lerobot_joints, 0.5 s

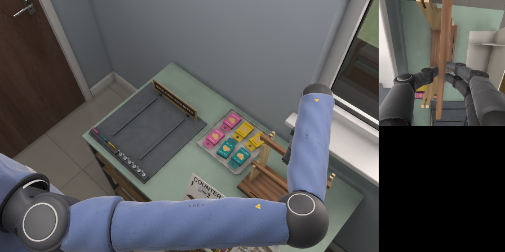R joints 107 63 -120 85 -78 10 -58, 742 -647 352, -5 2 -100, -98 21 5, 10, tips 0 -17 176, 15 16 178, -15 16 178. Torso joints 905. Base. Camera 18 -694 1620, 44 31 -85, 52 -85 -4
{"j1.pos": 107.0, "j2.pos": 63.3, "j3.pos": -120.5, "j4.pos": 84.6, "j5.pos": -77.7, "j6.pos": 10.5, "j7.pos": -58.2, "grip.pos": 7, "thumb_x.pos": 0.0, "thumb_y.pos": -16.8, "thumb_z.pos": 176.2, "index_x.pos": 15.2, "index_y.pos": 16.0, "index_z.pos": 177.8, "middle_x.pos": -15.2, "middle_y.pos": 15.7, "middle_z.pos": 178.1, "t1.pos": 905.2, "forward.pos": 0.0, "left.pos": 0.0, "turn_left.pos": 0.0}

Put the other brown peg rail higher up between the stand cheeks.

{"j1.pos": 105.7, "j2.pos": 62.4, "j3.pos": -120.6, "j4.pos": 82.9, "j5.pos": -76.5, "j6.pos": 10.2, "j7.pos": -58.7, "grip.pos": 0, "thumb_x.pos": 0.0, "thumb_y.pos": 1.1, "thumb_z.pos": 168.3, "index_x.pos": 15.2, "index_y.pos": 1.3, "index_z.pos": 171.9, "middle_x.pos": -15.2, "middle_y.pos": 0.1, "middle_z.pos": 172.1, "t1.pos": 905.2, "forward.pos": 0.0, "left.pos": 0.0, "turn_left.pos": 0.0}
